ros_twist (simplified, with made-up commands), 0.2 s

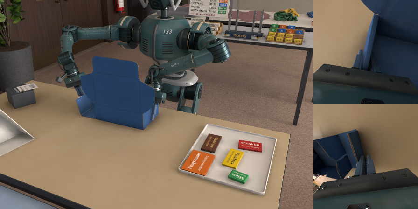R 450 -246 56, -1 37 -93, 4 -93 -37, 8. L 441 117 27, 46 4 -88, 4 -100 -2, 18. Base. Camera 1531 695 709, -80 -40 -45, -44 90 -1

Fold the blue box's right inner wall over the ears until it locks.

right_twist: {linear: {x: -0.003, y: 0.102, z: 0.088}, angular: {x: 0.58, y: 0.03, z: 0.02}}
right_gripper: {position: 0.022}
left_twist: {linear: {x: 0.000, y: 0.000, z: 0.000}, angular: {x: 0.00, y: 0.00, z: 0.00}}
left_gripper: {position: 0.018}
cmd_vel: {linear: {x: 0.000, y: 0.000}, angular: {z: 0.00}}
